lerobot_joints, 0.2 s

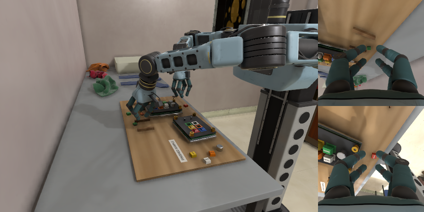R joints 87 77 -96 137 -93 81 34, 329 -227 77, -4 10 -99, -90 -43 -1, 22, tips 19 -19 131, 19 19 131, -19 18 131, -19 -18 131. L joints 95 12 -107 66 -72 56 73, 588 -26 91, 15 -35 -92, 91 41 0, 21, tips 18 19 131, 19 -19 131, -19 -19 131, -19 19 131. Torso joints 651. Base. Camera 693 629 403, -25 -89 -39, -96 27 0
{"right_j1.pos": 86.8, "right_j2.pos": 76.6, "right_j3.pos": -96.0, "right_j4.pos": 136.6, "right_j5.pos": -92.6, "right_j6.pos": 80.6, "right_j7.pos": 34.3, "right_grip.pos": 20, "right_thumb_x.pos": 19.1, "right_thumb_y.pos": -19.1, "right_thumb_z.pos": 131.2, "right_index_x.pos": 18.6, "right_index_y.pos": 18.9, "right_index_z.pos": 131.2, "right_middle_x.pos": -18.6, "right_middle_y.pos": 18.5, "right_middle_z.pos": 130.9, "right_ring_x.pos": -18.6, "right_ring_y.pos": -18.3, "right_ring_z.pos": 130.8, "left_j1.pos": 95.1, "left_j2.pos": 12.3, "left_j3.pos": -107.0, "left_j4.pos": 65.7, "left_j5.pos": -72.0, "left_j6.pos": 55.9, "left_j7.pos": 73.0, "left_grip.pos": 19, "left_thumb_x.pos": 18.2, "left_thumb_y.pos": 18.9, "left_thumb_z.pos": 130.9, "left_index_x.pos": 18.6, "left_index_y.pos": -18.7, "left_index_z.pos": 130.6, "left_middle_x.pos": -18.6, "left_middle_y.pos": -18.8, "left_middle_z.pos": 131.2, "left_ring_x.pos": -18.6, "left_ring_y.pos": 18.9, "left_ring_z.pos": 130.7, "t1.pos": 650.8, "forward.pos": 0.0, "left.pos": 0.0, "turn_left.pos": 0.0}

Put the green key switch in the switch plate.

{"right_j1.pos": 85.2, "right_j2.pos": 91.6, "right_j3.pos": -96.1, "right_j4.pos": 135.9, "right_j5.pos": -93.0, "right_j6.pos": 81.3, "right_j7.pos": 12.8, "right_grip.pos": 20, "right_thumb_x.pos": 19.1, "right_thumb_y.pos": -19.5, "right_thumb_z.pos": 131.6, "right_index_x.pos": 18.6, "right_index_y.pos": 18.9, "right_index_z.pos": 130.8, "right_middle_x.pos": -18.6, "right_middle_y.pos": 18.3, "right_middle_z.pos": 130.8, "right_ring_x.pos": -18.6, "right_ring_y.pos": -18.2, "right_ring_z.pos": 130.8, "left_j1.pos": 89.4, "left_j2.pos": 1.1, "left_j3.pos": -105.4, "left_j4.pos": 51.0, "left_j5.pos": -71.9, "left_j6.pos": 51.7, "left_j7.pos": 69.7, "left_grip.pos": 19, "left_thumb_x.pos": 18.2, "left_thumb_y.pos": 18.9, "left_thumb_z.pos": 130.9, "left_index_x.pos": 18.6, "left_index_y.pos": -18.8, "left_index_z.pos": 130.6, "left_middle_x.pos": -18.6, "left_middle_y.pos": -18.9, "left_middle_z.pos": 131.1, "left_ring_x.pos": -18.6, "left_ring_y.pos": 19.0, "left_ring_z.pos": 130.6, "t1.pos": 651.0, "forward.pos": 0.0, "left.pos": -0.1, "turn_left.pos": 0.0}
